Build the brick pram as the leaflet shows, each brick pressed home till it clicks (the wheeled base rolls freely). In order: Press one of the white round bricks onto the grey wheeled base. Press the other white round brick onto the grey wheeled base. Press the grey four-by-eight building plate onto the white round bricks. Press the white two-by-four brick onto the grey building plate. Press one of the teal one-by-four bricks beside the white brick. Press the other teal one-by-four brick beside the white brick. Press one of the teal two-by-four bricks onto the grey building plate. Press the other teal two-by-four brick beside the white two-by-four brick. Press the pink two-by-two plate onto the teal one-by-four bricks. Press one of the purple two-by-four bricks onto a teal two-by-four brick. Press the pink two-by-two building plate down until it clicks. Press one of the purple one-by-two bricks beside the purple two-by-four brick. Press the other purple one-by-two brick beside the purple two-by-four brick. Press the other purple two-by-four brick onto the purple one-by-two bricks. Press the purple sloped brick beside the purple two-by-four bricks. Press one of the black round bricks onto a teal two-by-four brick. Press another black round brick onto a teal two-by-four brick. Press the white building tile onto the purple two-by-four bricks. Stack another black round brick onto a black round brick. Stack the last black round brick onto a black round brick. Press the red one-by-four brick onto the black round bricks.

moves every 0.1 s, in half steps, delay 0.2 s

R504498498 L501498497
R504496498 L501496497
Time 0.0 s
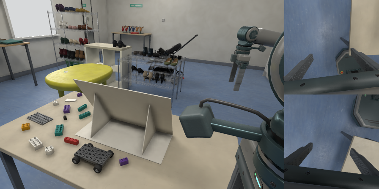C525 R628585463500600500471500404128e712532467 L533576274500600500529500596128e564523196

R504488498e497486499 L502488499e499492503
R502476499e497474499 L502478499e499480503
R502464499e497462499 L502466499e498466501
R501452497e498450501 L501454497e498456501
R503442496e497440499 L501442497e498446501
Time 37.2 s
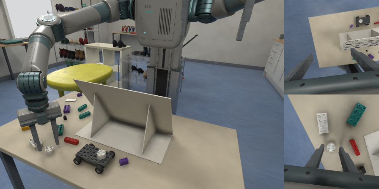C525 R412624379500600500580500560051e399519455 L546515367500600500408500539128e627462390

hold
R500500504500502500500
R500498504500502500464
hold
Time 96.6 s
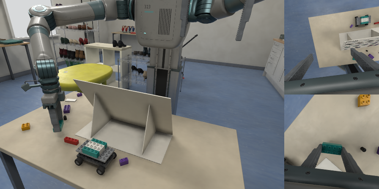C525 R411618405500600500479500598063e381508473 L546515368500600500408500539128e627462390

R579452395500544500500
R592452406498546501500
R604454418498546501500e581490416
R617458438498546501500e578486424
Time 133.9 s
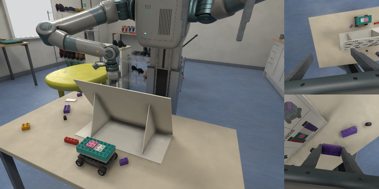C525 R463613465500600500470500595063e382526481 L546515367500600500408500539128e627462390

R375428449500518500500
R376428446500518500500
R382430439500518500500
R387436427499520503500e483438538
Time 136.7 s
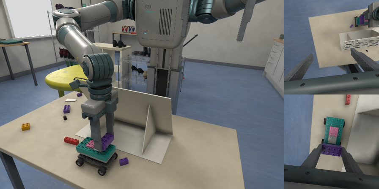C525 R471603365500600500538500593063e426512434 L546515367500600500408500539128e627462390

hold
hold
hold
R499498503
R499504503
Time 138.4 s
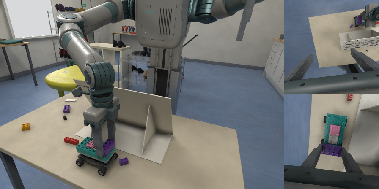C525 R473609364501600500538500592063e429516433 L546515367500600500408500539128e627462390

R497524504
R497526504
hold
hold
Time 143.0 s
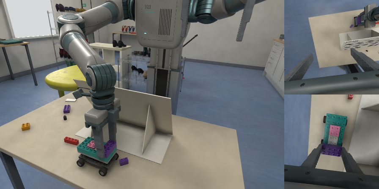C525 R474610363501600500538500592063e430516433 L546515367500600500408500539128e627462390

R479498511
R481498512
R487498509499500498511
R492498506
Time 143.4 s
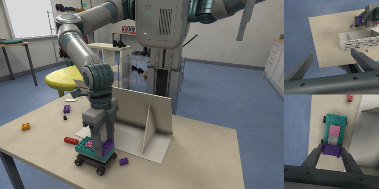C525 R471610364501600500538500592063e428516434 L546515367500600500408500539128e627462390

hold
R499498503500500500500
R499494503
R499478503
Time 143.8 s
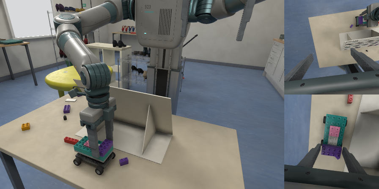C525 R470610365501600500538500592074e426516435 L546515367500600500408500539128e627462390

R496460504
R473448514e469464509
R446448527
R422470537501500502500
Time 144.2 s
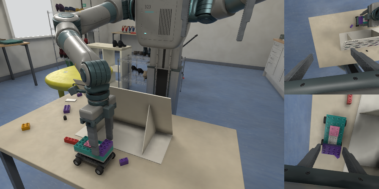C525 R470607365501600500538500592074e426515435 L546515367500600500408500539128e627462390

R415492541
R435504531
R463506519
hold
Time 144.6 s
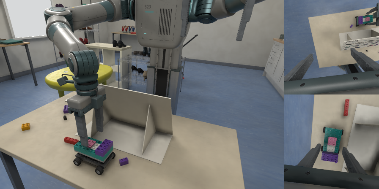C525 R458603370500600500538500592074e416510439 L546515367500600500408500539128e627462390

R498500505500502500460
R499498503500502500460
R497498504500500500460
R497498504500500500460
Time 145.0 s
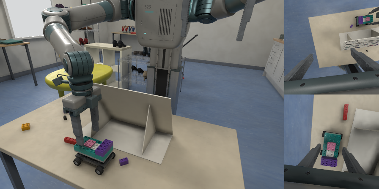C525 R456603371500600500538500592073e413511441 L546515367500600500408500539128e627462390

R499498503500500500467
hold
hold
hold
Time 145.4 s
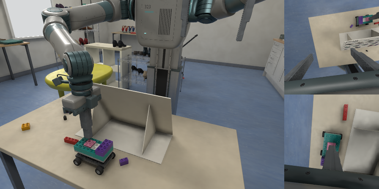C525 R455603371500600500539500592000e413511441 L546515367500600500408500539128e627462390

hold
R501512502
R502526499
R502534499
R500532500
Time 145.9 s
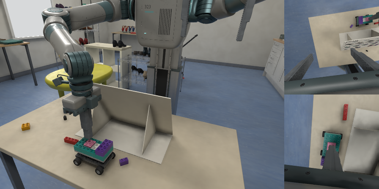C525 R456604371500600500539500592000e413511441 L546515367500600500408500539128e627462390

R501528502
R499522503
R499514503
hold
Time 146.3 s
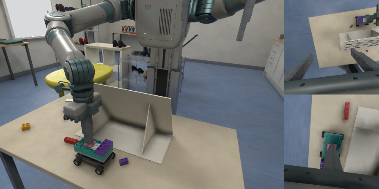C525 R456609371500600500539500592000e415514441 L546515367500600500408500539128e627462390

hold
hold
hold
hold
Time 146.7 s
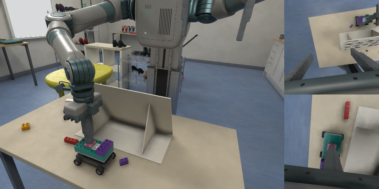C525 R456609371500600500539500592000e415515441 L546515367500600500408500539128e627462390

R497502504
R501484502
R513446500500492500500e502464490
R533406499500482500534
R565388496498460501500
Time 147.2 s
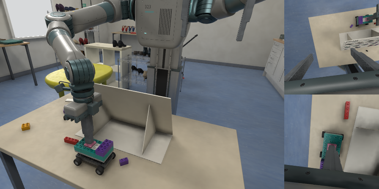C525 R456609371500600500539500592000e415515441 L546515367500600500408500539128e627462390

R597402496500442500500
R616446490500424500500
R622492488500416500500e586502454
R606548489500416500500e588534462
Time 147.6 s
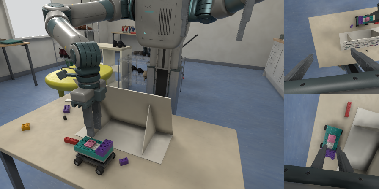C525 R462597370500600500527500596034e417506438 L546515367500600500408500539128e627462390

R588588491500422500500e585556473
R562610498500440500500e574572483
R540608500499458498500e562570489
R521578501e538552499
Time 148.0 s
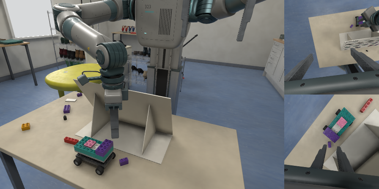C525 R482598367500600500478500598034e430508432 L546515367500600500408500539128e627462390

R508542503497490499500
hold
hold
hold
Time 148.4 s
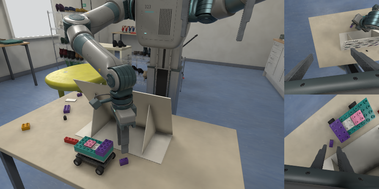C525 R487612367500600501461499592034e437517431 L546515367500600500408500539128e627462390

hold
R498528501
R498558501500498500500
R501586502
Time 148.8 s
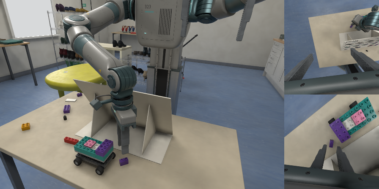C525 R487613367500600500460500592034e437517431 L546515367500600500408500539128e627462390

R500590500500496500500
R501568502
R499540503
R499516503498500501500
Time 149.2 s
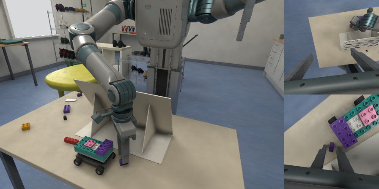C525 R487626367500600501459500591034e441525432 L546515367500600500408500539128e627462390

hold
hold
hold
hold
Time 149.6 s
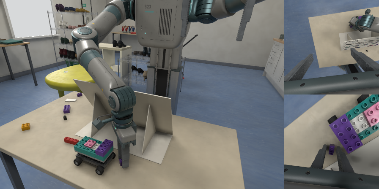C525 R487629367500600500459500591034e443528432 L546515367500600500408500539128e627462390

R499496503500500500466
hold
hold
hold
hold
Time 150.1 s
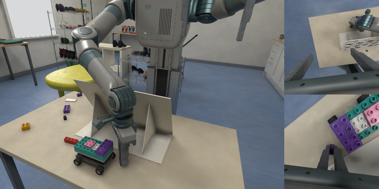C525 R487629367500600500459500591015e443528432 L546515367500600500408500539128e627462390

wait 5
R499450503e487468493
R499404503e470440490
R499362503e460414487
R496354506502504499500e460414491
R482366509502518499500e456422498
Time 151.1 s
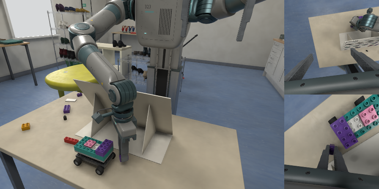C525 R487621367500600500459500591015e441524431 L546515367500600500408500539128e627462390

R463390515502538499500e449434506
R441424521500562500500
R425454525500578500500
R418474528500588500500
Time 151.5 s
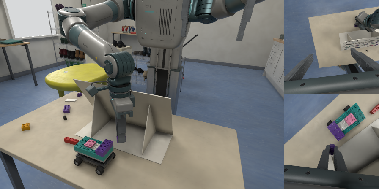C525 R485603368500600500466500594015e433511431 L546515367500600500408500539128e627462390

R418486528500590500500
R428506525500580500500
R441528521500564500500
R463536515502540499500e486520512
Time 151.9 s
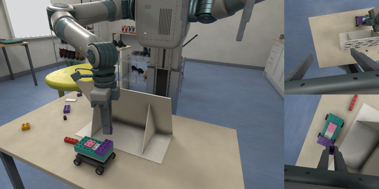C525 R472597372500600500516500599015e421507436 L546515367500600500408500539128e627462390

R479530508500522500500
R493516504500508500500
hold
hold
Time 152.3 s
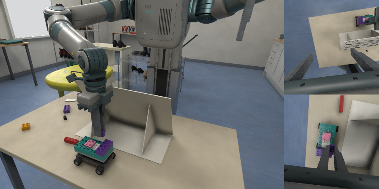C525 R466602373500600500538500592015e416509439 L546515367500600500408500539128e627462390

hold
R497514504
R497528504
R499536503
R501530502
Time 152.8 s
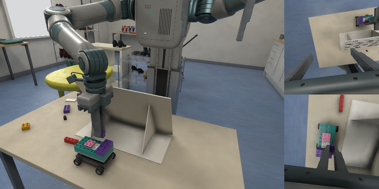C525 R466602373500600500539500592015e416510439 L546515367500600500408500539128e627462390

R500520500
R501512502
R499508503
R499506503
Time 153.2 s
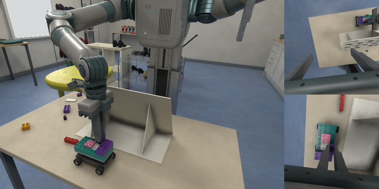C525 R466608373500600500539500592015e418513439 L546515367500600500408500539128e627462390

R499506503
R499508503
R499510503
R499510503
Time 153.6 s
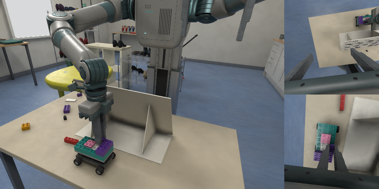C525 R466609373500600500539500592015e418514439 L546515367500600500408500539128e627462390

hold
hold
hold
R497502504
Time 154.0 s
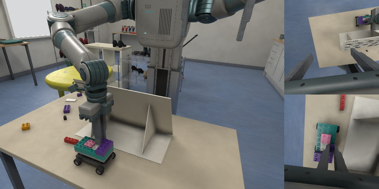C525 R466610373500600500539500592015e418515439 L546515367500600500408500539128e627462390

R497498504500500500511
hold
hold
hold
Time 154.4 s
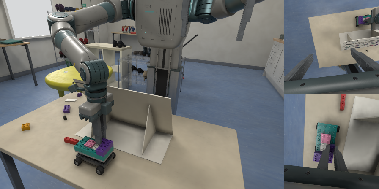C525 R466610373500600500539500592016e418515439 L546515367500600500408500539128e627462390

R499492503
R499478503
R497458504
R480428513500508500500
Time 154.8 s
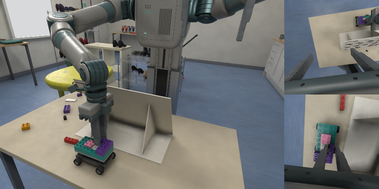C525 R466610373500600500539500592026e418515439 L546515367500600500408500539128e627462390

R455410525500516500508e448444522
R422416544500528500500e422442544
R396434555500536500500
R379456566500542500500
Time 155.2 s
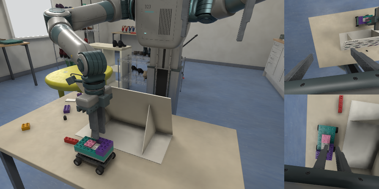C525 R463602374500600500541500591034e414510440 L546515367500600500408500539128e627462390

R372466570502544499500
R368470571502546499500
R368472571502546499500e416482590
R368474571500546500500e420478594
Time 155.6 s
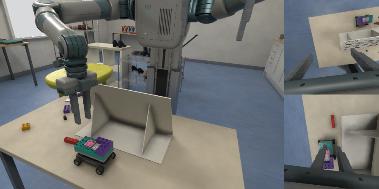C525 R446593383500600499559501580034e398503451 L546515367500600500408500539128e627462390

R372476574500546500500e428478593
R379480584500548500500
R390488596500550500500
R407500612502550499500
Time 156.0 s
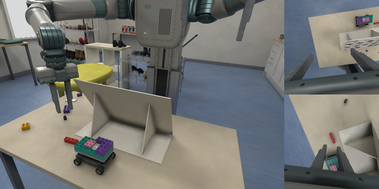C525 R428589393500600500576500565034e385500467 L546515367500600500408500539128e627462390

R425512626502550499500
R445522635502550499500
R461530641501550502500e458506620
R474534643501548502500
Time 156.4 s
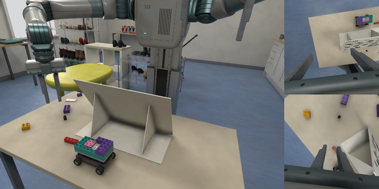C525 R409588410500600499592500539034e374499486 L546515367500600500408500539128e627462390

R482536646501546502500
R488538645502546499500
R489540647502546499500
R490540644502546499500
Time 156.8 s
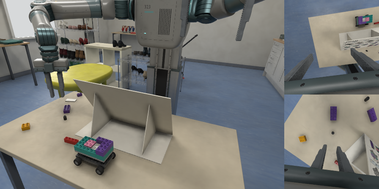C525 R403592429500600499599500517034e367500506 L546515367500600500408500539128e627462390

R491542646500546500500
R490540644500546500500
R491540646500546500500e506494623
R490540644500546500500
